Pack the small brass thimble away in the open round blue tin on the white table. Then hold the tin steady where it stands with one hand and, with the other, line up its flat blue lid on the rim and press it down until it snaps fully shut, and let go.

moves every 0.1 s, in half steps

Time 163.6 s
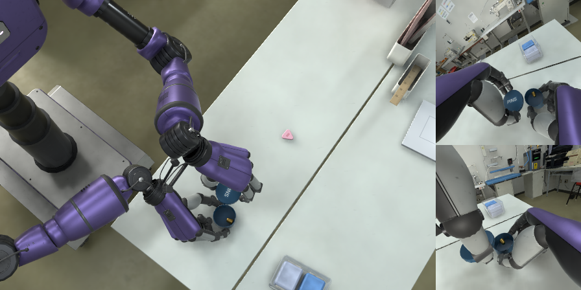C570 R495911335571568516523500403045t526532718i526630720m511576630r483571615l463568604e332846297 L503885353501600500403501525080t526476718i542369720m511370719r483428606l463430596e450865472

Rt501505499i501493498m500499494r500500495l501501495
Rt501509499i501491498m500499494r500500495
Rm500500494r500500495l501501496
Rm500500494r500501495l501501496
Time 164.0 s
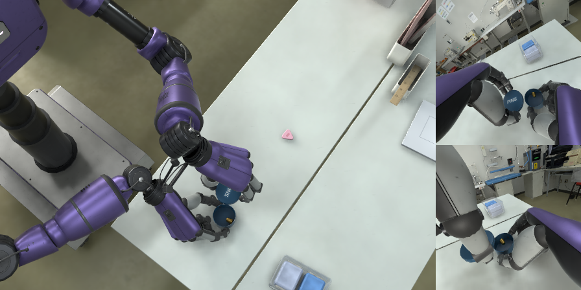C570 R495911335571568516523500403045t526531717i526629719m511575623r483571610l463569599e332846297 L503885353501600500403501525080t526476718i542369720m511370719r483428606l463430596e450865472

Rm500500495r500501495l501501496
Rm500500495r499501495l500501496
Rm501500495r499501495l500501496
Rt500508499m501501495r499501495l500501496
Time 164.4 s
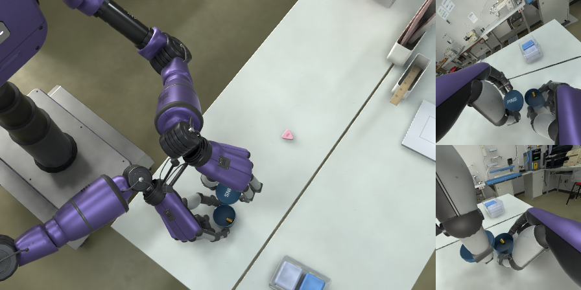C570 R495911335571568516523500403045t527531717i526629719m511576615r483571603l462571593e332846297 L503885353501600500403501525080t526476718i542369720m511370719r483428606l463430596e450865472

hold
Rm500502497r500502497l500501497
hold
hold
Rm500501499r499503499l500501500 Le518480499
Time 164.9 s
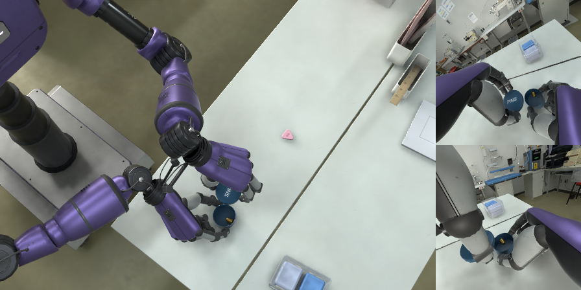C570 R495911335571568516523500403046t526531717i526629719m512578610r483573598l462573589e332846297 L503885353501600500403501525080t526476718i542369720m511370719r483428606l463430596e450865472

Le537464511
L501496503e544456514
Le542454513
Le540452512
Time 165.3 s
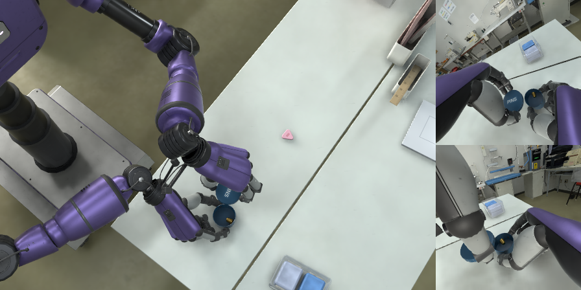C570 R495911335571568516523500403047t526531717i526629719m512579610r482576598l461574589e332846297 L503885353502600500403502525080t526476718i542369720m511370719r483428606l463430596e459857476

Le539452510
Le537452509
Le536450508
Le534448506
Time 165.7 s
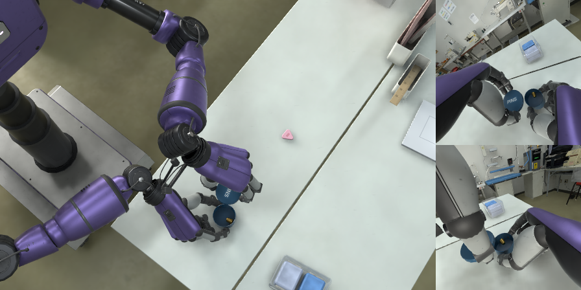C570 R495911335571568516523500403047t526531717i526629719m512579610r482576598l461574589e332846297 L503886353502600500403502525080t526476718i542369720m511370719r483428606l463430596e467847480

Le531450504
L499498497e529450499
L493506475e517458475
L488516452e498480447
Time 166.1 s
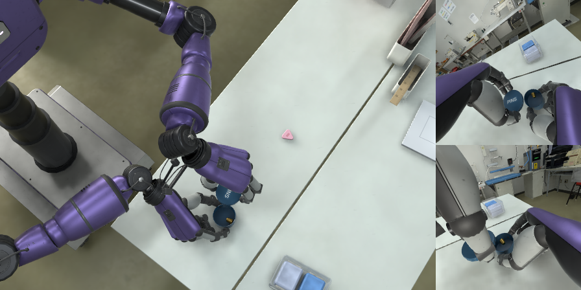C570 R495911335571568516523500403047t526531717i526629719m512579610r482576598l461574589e332846297 L503886351502600500403502525080t526476718i542369720m511370719r483428606l463430596e473836481

L481524436500502504500
L480528438
L483532452
L489536469
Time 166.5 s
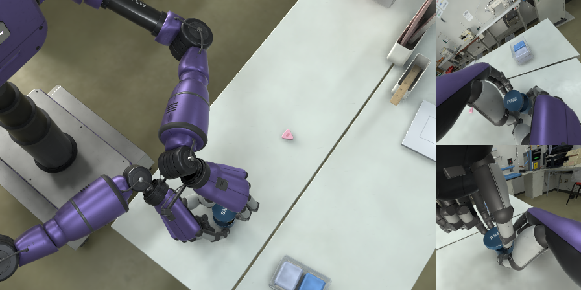C570 R495911335571568516523500403047t526531717i526629719m512579610r482576598l461574589e332846297 L500893339498600502403498525080t526476718i542369720m511370719r483428606l463430596e470837469

L493534486
L496528498
L497518501
L497512501
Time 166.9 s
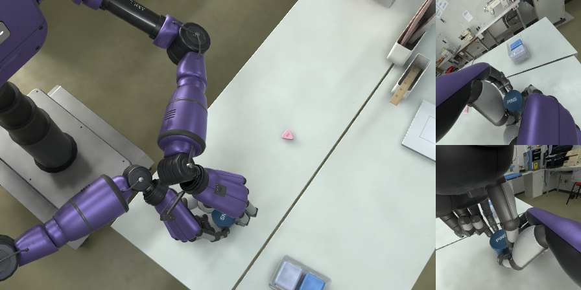C570 R495911335571568516523500403047t526531717i526629719m512579610r482576598l461574589e332846297 L499899336499600501403499526080t526476718i542369720m511370719r483428606l463430596e468840468

L497510501
L497512501e496500490
L497512501e500494489
L499508502e502490490
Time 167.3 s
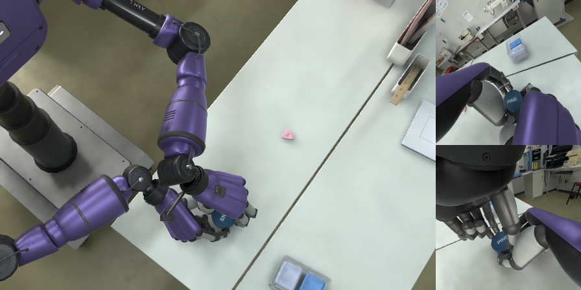C570 R495911335571568516523500403047t526531717i526629719m512579610r482576598l461574589e332846297 L499902336500600500403500526080t526476718i542369720m511370719r483428606l463430596e468840469

L498504504e500494489
hold
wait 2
Lt500498500i500501500m500501500
Lt500501500i500501500m500501500
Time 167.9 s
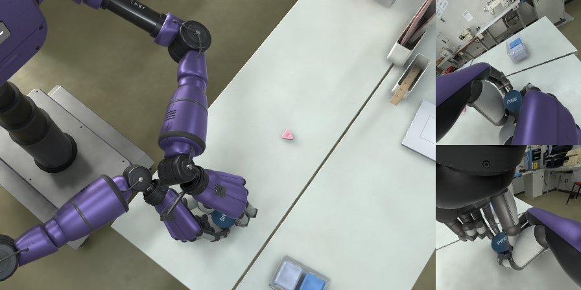C570 R495911335571568516523500403047t526531717i526629719m512579610r482576598l461574589e332846297 L499903336500600500403500526080t526476718i542369720m511370720r483428606l463430596e469839469

Lt500502500i500498500m500498500
Lt500503500i500497500m500497500
Lt500504500i500495500m500495500
Lt500505500i500492500m500491500r500501502l500501502
Lr500501503l500501503
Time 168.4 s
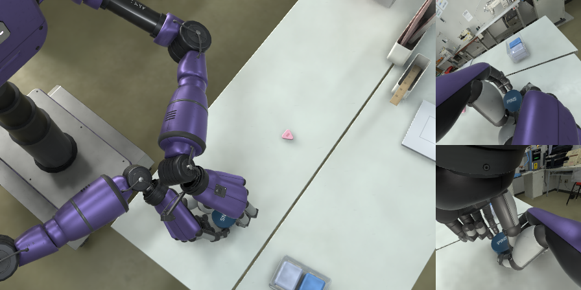C570 R495911335571568516523500403047t526531717i526629719m512579610r482576598l461574589e332846297 L499903337499600500403499526090t526480718i542364720m511364720r483428607l462430596e469839469

Lr500500503
L497490501t501501500r499500504l500500503
L497480501l501500503
L497476501t500490500i499509500m500509500r500501506l501501505
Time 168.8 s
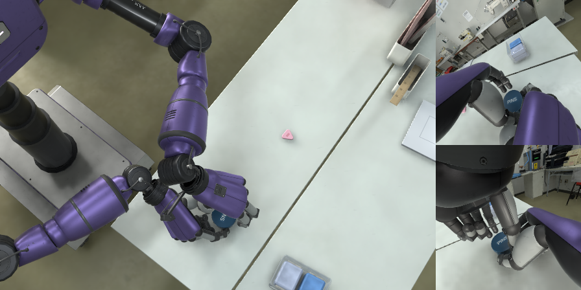C570 R495911335571568516523500403047t526531717i526629719m512579610r482576598l461574589e332846297 L499901337500600500403500526095t527481718i542360720m511359720r482429611l462431601e469839469

L497484501t500487500i499512500m500513500r500501504
Lt500488500i500511500
Lt500491500
Lt500495499i500504499m500504499r500500499l501500499
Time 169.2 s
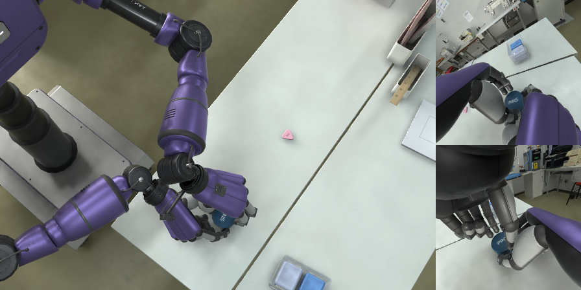C570 R495911335571568516523500403047t526531717i526629719m512579610r482576598l461574589e332846297 L499900337500600500403500526068t527467718i542373720m511372720r483430615l463432604e469838469

Lt499500500i500501500m500501500r500500501l501500500
Lt500498500i500502500m500502500r500499500
Lt500490499i499505500m500504499r500499496l500499497
Lt500498500i500499500m500499500r500500501l500500501e499492487
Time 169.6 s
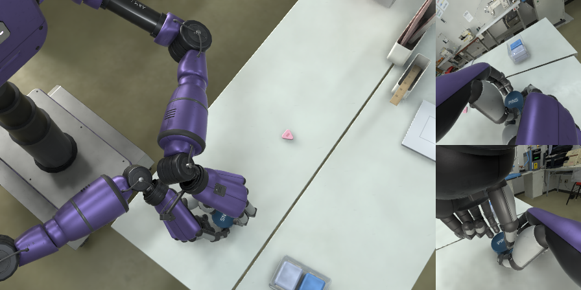C570 R495911335571568516523500403047t526531717i526629719m512579610r482576598l461574589e332846297 L499900337500600500403500526060t527462717i541376719m511375719r483429614l463431603e469838469

Lr500501501l500500501e505480487
Lt500503500m500498500e510472487
Le512468488
L497498501
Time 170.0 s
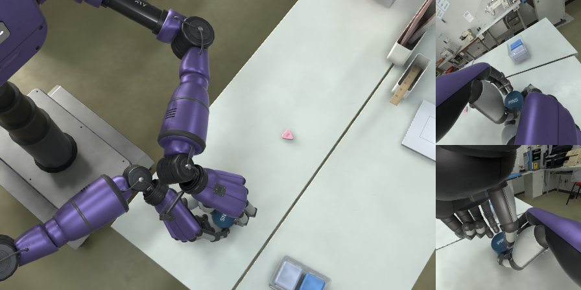C570 R495911335571568516523500403047t526531717i526629719m512579610r482576598l461574589e332846297 L499900337500600500403500525063t526463717i542373720m511373719r483430615l462431604e472832469

L499504502
L499512502
L499514502
L497516501
